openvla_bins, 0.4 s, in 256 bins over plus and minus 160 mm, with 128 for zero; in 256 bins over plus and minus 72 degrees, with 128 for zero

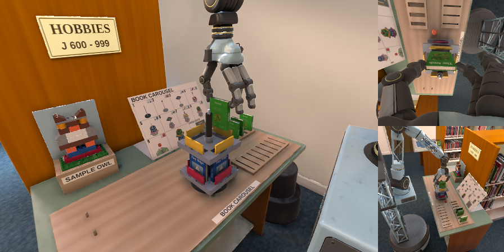R 102 -89 601, 5 90 43, 65 30 -70, 69, tips 0 -47 176, 30 94 176, 0 45 178, -30 94 176. Camera 499, -5 -90 -43

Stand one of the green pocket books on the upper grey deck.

127 134 131 127 128 128 91 128 128 128 128 128 128 128 128 128 128 128 128
